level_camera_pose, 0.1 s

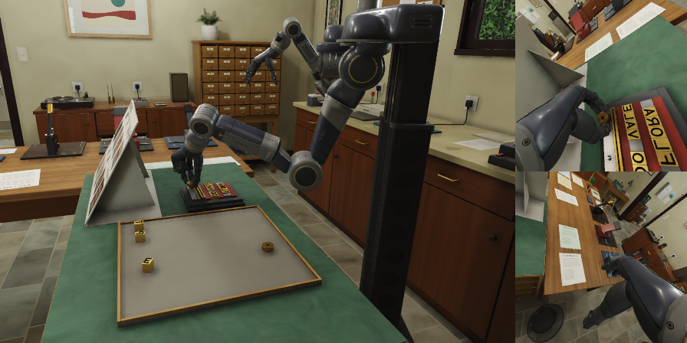R 20 134 1558, 0 100 0, -96 0 29, 96, tips 15 -12 123, 21 106 124, 4 106 125, -13 107 122, -28 104 102. L -193 393 1062, 0 100 0, 61 0 -79, 25, tips 15 -27 124, 24 -65 126, 6 -68 125, -10 -43 56, -22 -42 51. Base. Camera 446, 1 32 95, 100 -2 0
R505534639500600500404500529096t500500500i500500500m500500500r500500500l500500500 L452598516500600500561500421025t500500500i500500500m500500500r500500500l500500500 B500500500

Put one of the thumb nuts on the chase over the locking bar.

L452597515500600500561500421037t500505500i500491499m500495500r500500503l500502503
